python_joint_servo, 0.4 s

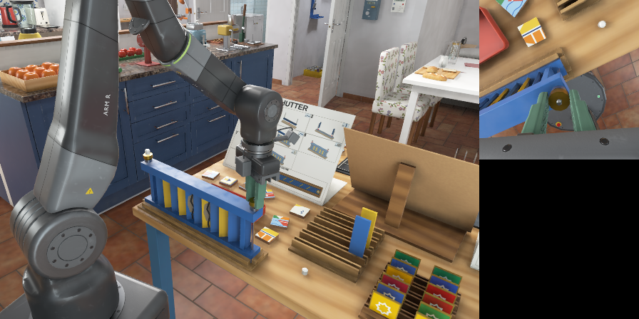R joints 23 26 102 0 52 -167, 399 -214 981, 0 0 -100, -58 -82 0, 26. Torso joints 479. Base. Camera -245 -451 1429, 82 35 -45, 41 -91 3
arm.servo_j([0.397, 0.455, 1.788, -0.003, 0.901, -2.919])
arm.gripper.move(0.026)
torso.move(0.479)
base.move(0.000, 0.000, 0.000)

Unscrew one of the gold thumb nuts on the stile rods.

arm.servo_j([0.398, 0.459, 1.786, -0.002, 0.901, -2.887])
arm.gripper.move(0.041)
